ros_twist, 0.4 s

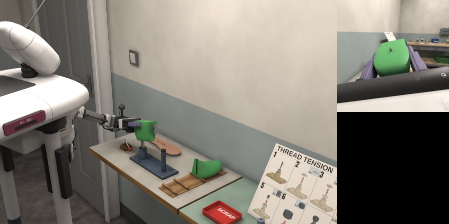R 773 23 214, -7 -97 23, -96 12 24, 58. Base. Camera -613 -1112 991, 75 54 -37, 58 -82 -1

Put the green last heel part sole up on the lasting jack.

twist: {linear: {x: 0.044, y: 0.049, z: -0.010}, angular: {x: 0.28, y: -0.57, z: -0.34}}
gripper: {position: 0.040}
cmd_vel: {linear: {x: 0.000, y: 0.000}, angular: {z: 0.000}}
